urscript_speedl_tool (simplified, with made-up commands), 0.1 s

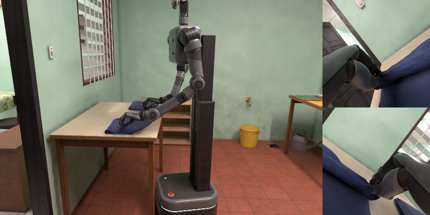R -133 448 1852, -66 75 4, -75 -66 6, 0, tips 16 37 124, 24 53 126, 6 53 125, -13 47 120. L -252 461 1445, -66 75 5, 75 66 -5, 0, tips 17 -38 124, 24 -54 126, 6 -54 125, -13 -48 121. Base. Camera 520, 0 23 97, 100 0 0

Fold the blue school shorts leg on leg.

right: speedl(in_tool([-0.004, -0.013, -0.006, 0.00, 0.00, 0.00]), a=5)
right: rq_move(255)
right: set_thumb([0.000, 0.000, 0.000])
right: set_index([0.000, 0.000, 0.000])
right: set_middle([0.000, 0.000, 0.000])
right: set_ring([0.000, 0.000, 0.000])
left: speedl(in_tool([0.001, 0.009, -0.010, 0.00, 0.00, 0.00]), a=5)
left: rq_move(255)
left: set_thumb([0.000, 0.000, 0.000])
left: set_index([0.000, 0.000, 0.000])
left: set_middle([0.000, 0.000, 0.000])
left: set_ring([0.000, 0.000, 0.000])
set_base([0.000, 0.000, 0.00])
